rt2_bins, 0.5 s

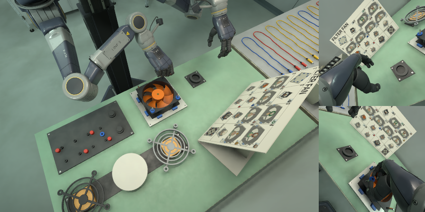R 380 104 89, 0 0 -100, 93 36 0, 6, tips 18 32 106, 18 61 108, 6 44 68, -10 42 60, -22 40 54. L 423 350 146, 1 0 -100, -100 0 -1, 62, tips 15 -8 124, 23 -85 125, 6 -85 125, -10 -40 66, -22 -39 60. Base. Camera 785 -153 680, -40 24 -88, 51 86 0

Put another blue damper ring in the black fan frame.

0 128 127 115 128 128 126 248 128 128 128 128 128 128 128 128 128 128 128 128 128 128 128 128 128 128 128 128 128 91 128 128 128 128 128 128 128 128 128 128 128 128 128 128 128 128 128 128
